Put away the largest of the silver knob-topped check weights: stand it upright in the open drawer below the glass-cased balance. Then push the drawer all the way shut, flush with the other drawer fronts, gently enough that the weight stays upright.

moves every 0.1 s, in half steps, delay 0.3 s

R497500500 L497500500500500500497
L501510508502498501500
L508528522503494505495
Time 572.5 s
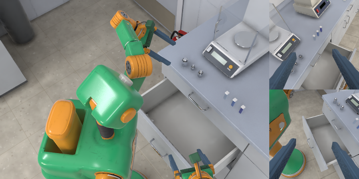C557 R524728333486565575599501517080e493714268 L520721429577562485473511404080e489686390

L515548538507488511500
L520566554508484515497
L522578561506482518500
L524580565507482519496
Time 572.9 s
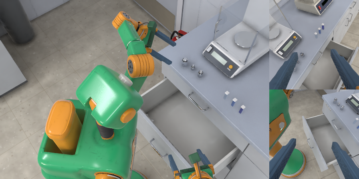C557 R524728333486565575599501517080e493714268 L521725432575565489475511404073e491686391

L524580565506482521500
L523580563502484520497
L525578563497488519500
L528574563495492519497
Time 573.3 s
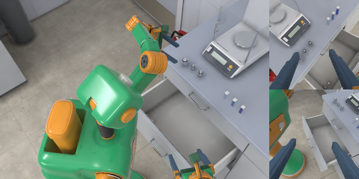C557 R524728334487565575599501517080e493714268 L528742446566575500485513402066e501690397

L525572560491494516500
L519572555488496514500
L510560545491494508500
L504542529496492505500
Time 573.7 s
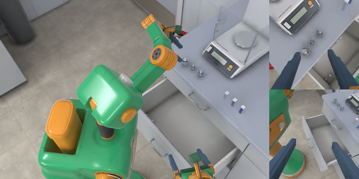C557 R524728334487565575599501517080e493714268 L534759459553584501490507401060e510699408

L498522514
L497506503
L498500499
hold
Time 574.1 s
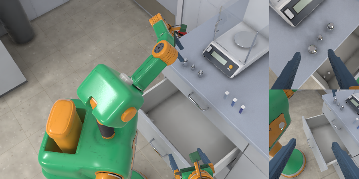C557 R524728334487565574599501517080e493714268 L537771468547588496494499400060e512708420

hold
hold
hold
L497498497
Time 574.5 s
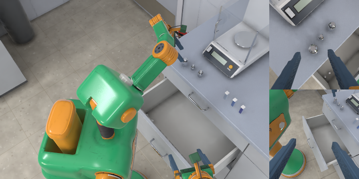C557 R524728334486565575599501517080e493714268 L537772468548588497494500400060e512709421

hold
L497498497
hold
hold
L503518500
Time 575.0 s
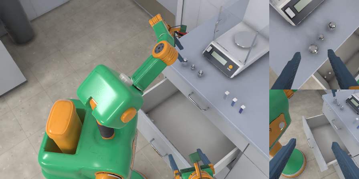C557 R524728334486565575599501517080e493714268 L536772468548588498494500400060e512709421

L507538501
L514550502
L516554500
L514544499500498500500
L511532499
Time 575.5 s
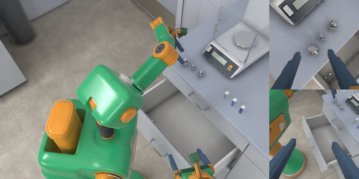C557 R524728334486565575599501517080e493714268 L538777468548588497494500400060e513711421

L508524499500500500500
R497500497 L507518498
L504510498
hold
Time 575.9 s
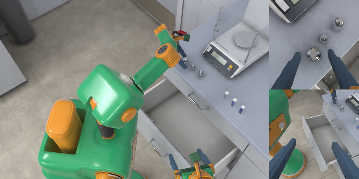C557 R524728334486565575599501517080e493714268 L542787469547588497494500400060e515716423

hold
L497498497500500500461
hold
hold
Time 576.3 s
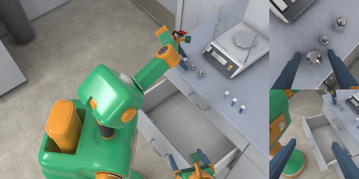C557 R524728334486565574599501517080e493714268 L543789469547588497494500400060e515717424

hold
L498494499
L498478499
L495458496500500500490
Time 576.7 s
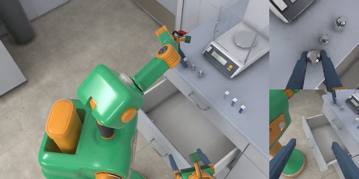C557 R524728334486565574599501517080e493714268 L543789468547588497494500400028e515717424

L491438492
L486428488
L486440488
L488460490
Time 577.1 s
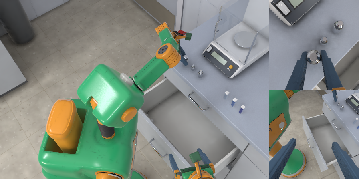C557 R524728334486565574598501517080e493714268 L542783468547588497494500400028e515715422

L492480494
hold
hold
hold
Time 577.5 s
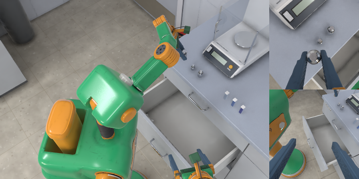C557 R524728334486565575598501517080e493714268 L540772466547588497495500400028e513709419

hold
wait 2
L497498497
hold
hold
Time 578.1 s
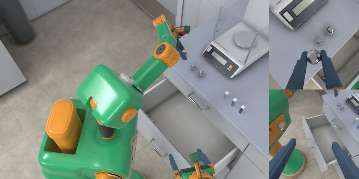C557 R524728334486565574599501517080e493714268 L540772466547588497494499400028e513709419

L485504480501502498500
L472514458501504498500
L461526438
L452540426
L452552423
L458564426
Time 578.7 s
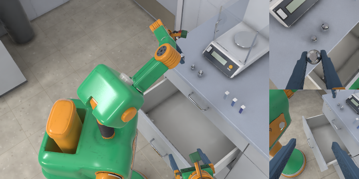C557 R524728334486565574598501517080e493714268 L536774461548587497493501400028e514707416

L474578434497506503500
L491588445497512503500
L509588461499518502500
L523580475499520502500
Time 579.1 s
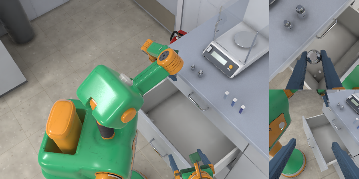C557 R524728334486565574599501517080e493714268 L528787445549587498493501400028e516706409

L523560485500516500500
L515538492501512498500
L507516495
L500502497
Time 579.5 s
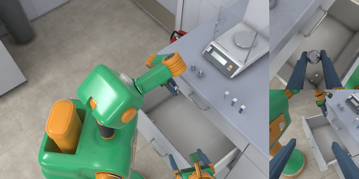C557 R524728334487565574599501517080e493714268 L531806438547588490480500402028e520716413

hold
hold
hold
hold
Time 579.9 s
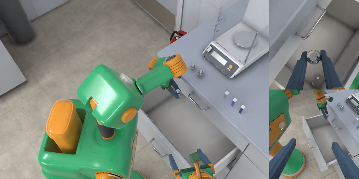C557 R524728334486565575599501517080e493714268 L533810437547588489476500403028e521720415

hold
L499498502
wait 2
L497498497
hold
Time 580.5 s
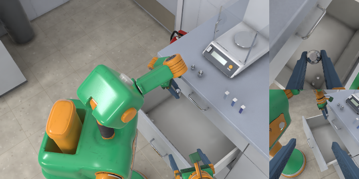C557 R524728334486565574599501517080e493714268 L533810438547588489476500403028e521720415

R497502497 L498500499
R497506497e502508501 L498504499e499504502
R497514497e502514501 L498512499e497510500
R497522497e502522501 L497520497e498520499
R497528497e502530501 L497526497e501528498
R496534499e502536501 L498532499e501534498
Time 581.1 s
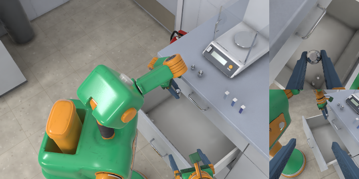C557 R524729334486565575599501517080e493715268 L533810438547588489476500403028e521721415

R497542500e502540501 L498538499e500540500
R498548499e501544498 L498546499e502546501
R497546497e500544497 L498546499e502546501
R497542497e500542500 L497542500e500542500
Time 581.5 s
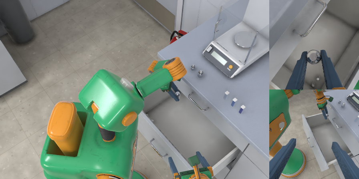C557 R524735334486565574599501517080e493721268 L533817438547588489476500403028e521727415

R497544497e502544501 L496540499e500542500
R497542497e502542501 L497538497e501540498
R497540497e502540501 L498538499e501540498
R497540497e502540501 L498540499e501540498
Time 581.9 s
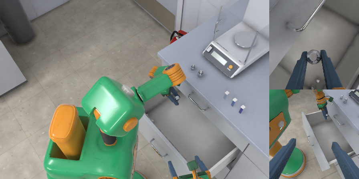C557 R524745334486565575599501517080e493731267 L533827438547588489476500403028e521737416

R497538497e502540501 L498538499e500538497
R497540500e502540501 L498536499e500538497
R497540500e502540501 L498536499e501538498
R497538497e502540501 L498536499e500538500
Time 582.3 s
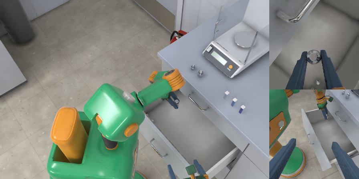C557 R524755334486565575599501517080e493740267 L533836438547588489476500403028e521746416

R497536497e502538501 L497536500e501538498
R497538497e502538501 L496536499e501538498
R498538499e502538501 L498536499e500538497
R498538499e502540501 L498536499e500538497
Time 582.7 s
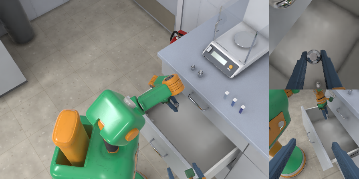C557 R524763334486565574599501517080e493749267 L533845438547588489476500403028e521754416

R497538497e502540501 L498536499e500538497
R497542497e500542500 L498538499e500540500
R498542499e502540501 L498538499e500540500
R498538499e502538501 L498536499e500538500
